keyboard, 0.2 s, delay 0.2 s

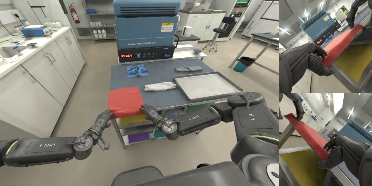R 26 505 308, -32 83 46, -47 -56 68, 46, tips 12 10 105, 18 69 105, 3 68 105, -11 69 102, -23 70 92. L -167 505 271, 13 83 54, -20 56 -81, 45, tips 12 -10 105, 18 -68 105, 3 -68 105, -11 -69 102, -23 -70 92. Base. Camera 504, 0 72 69, 100 0 0

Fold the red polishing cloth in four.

-
